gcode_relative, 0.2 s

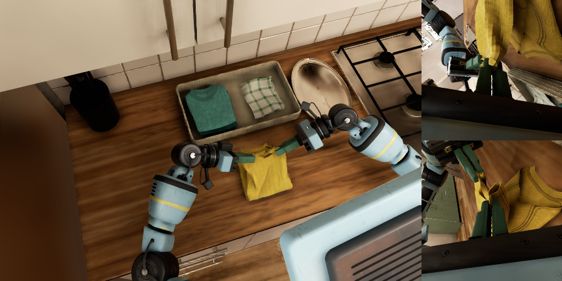R 578 -13 1017, -8 90 -43, 74 -23 -63, 4. L 579 83 1019, -14 -90 -42, 75 18 -63, 4. Base. Camera 261 309 1944, 40 -13 -91, -29 -96 1

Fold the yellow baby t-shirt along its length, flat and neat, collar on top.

T1 G91 G1 X9.8 Y0.2 Z-9.1 A-1.3 B7.0 C-1.8 S1.7
T2 G91 G1 X9.6 Y-0.3 Z-9.4 A1.3 B5.9 C1.8 S1.5
